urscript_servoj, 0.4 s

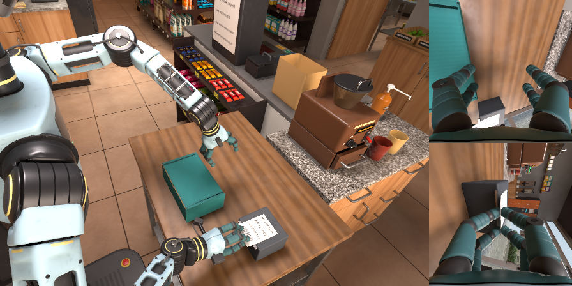R joints -28 52 -19 116 -60 -40 106, 458 -331 85, 96 -12 -26, 26 -3 97, 0, tips 19 -5 130, 19 7 130, -19 7 131, -19 -5 130. L joints 102 -6 -122 71 91 -56 -105, 556 -69 161, 37 -3 -93, 92 -7 38, 82, tips 18 49 131, 19 -49 131, -19 -49 131, -19 49 131. Torso joints 818. Base. Camera 145 -584 792, 44 60 -66, 84 -54 6
servoj([-0.4958, 0.8999, -0.3334, 2.0252, -1.0529, -0.6999, 1.8485]) # right
rq_move(255) # right
set_thumb([0.019, -0.005, 0.130]) # right
set_index([0.019, 0.007, 0.130]) # right
set_middle([-0.019, 0.007, 0.131]) # right
set_ring([-0.019, -0.005, 0.130]) # right
servoj([1.7847, -0.0973, -2.1307, 1.2348, 1.5836, -0.9756, -1.8377]) # left
rq_move(67) # left
set_thumb([0.018, 0.049, 0.131]) # left
set_index([0.019, -0.049, 0.131]) # left
set_middle([-0.019, -0.049, 0.131]) # left
set_ring([-0.019, 0.049, 0.131]) # left
set_torso([0.818])
set_base([0.000, 0.000, 0.0000])

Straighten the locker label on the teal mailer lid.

servoj([-0.4796, 1.0199, -0.3184, 2.2857, -0.7290, -0.8626, 1.5874]) # right
rq_move(254) # right
set_thumb([0.019, 0.000, 0.127]) # right
set_index([0.019, -0.004, 0.125]) # right
set_middle([-0.019, -0.006, 0.125]) # right
set_ring([-0.019, 0.005, 0.125]) # right
servoj([1.7846, -0.0967, -2.1298, 1.2329, 1.5854, -0.9762, -1.8408]) # left
rq_move(66) # left
set_index([0.019, -0.050, 0.131]) # left
set_middle([-0.019, -0.050, 0.131]) # left
set_ring([-0.019, 0.050, 0.131]) # left
set_torso([0.817])
